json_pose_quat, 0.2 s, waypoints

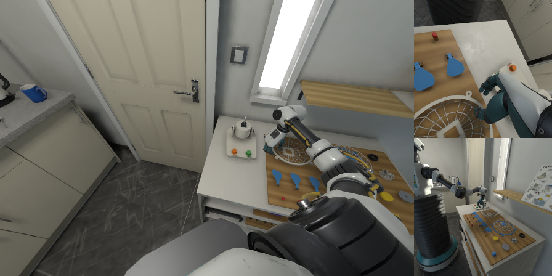R 340 -577 86, -7 -41 -91, 14 90 -42, 36, tips 15 22 124, 24 72 125, 7 72 125, -10 40 67, -21 39 60. Base. Head -26 47. Camera 70 -41 705, 60 -30 -74, -44 -90 0
{"arm": {"position": [0.340, -0.577, 0.086], "rotation": [0.018, -0.075, -0.974, 0.214], "gripper": 0.036, "thumb": [0.015, 0.022, 0.124], "index": [0.024, 0.072, 0.125], "middle": [0.007, 0.072, 0.125], "ring": [-0.010, 0.040, 0.067], "little": [-0.021, 0.039, 0.060]}, "base": [0.000, 0.000, 0.000], "head": [-0.455, 0.822]}

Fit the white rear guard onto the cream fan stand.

{"arm": {"position": [0.341, -0.595, 0.043], "rotation": [0.018, -0.076, -0.974, 0.214], "index": [0.023, 0.072, 0.125]}}
